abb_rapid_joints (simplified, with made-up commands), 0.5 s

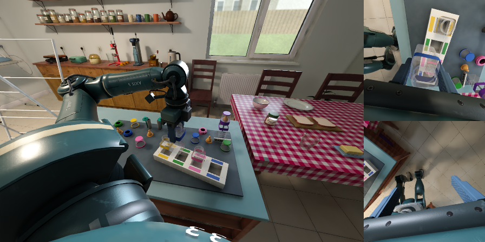R joints -17 142 43 86 -41 104 -150, 393 -276 476, 0 0 -100, 0 -100 0, 110. L joints 101 81 -84 133 -77 102 -18, 307 314 232, -1 1 -100, 94 34 0, 51. Torso joints 387. Base. Head 46 36. Camera 90 63 531, 56 58 -59, 72 -69 0
T_ROB_R: MoveAbsJ [-16.9,141.7,42.6,86.4,-40.6,103.5,-149.7], v10, fine, tool0;
T_ROB_R: g_MoveTo 110.0;
T_ROB_L: MoveAbsJ [101.1,81.5,-83.9,132.7,-77.2,102.0,-17.7], v10, fine, tool0;
T_ROB_L: g_MoveTo 50.5;
Set_torso [387.4];
Set_base [0.0,0.0,0.0];
Set_head [46.1,36.1];

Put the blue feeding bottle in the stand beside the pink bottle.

T_ROB_R: MoveAbsJ [-16.9,141.7,42.6,86.5,-40.6,103.4,-149.6], v10, fine, tool0;
T_ROB_L: MoveAbsJ [103.6,55.6,-87.9,118.5,-77.1,98.2,-5.9], v300, fine, tool0;
T_ROB_L: g_MoveTo 45.7;
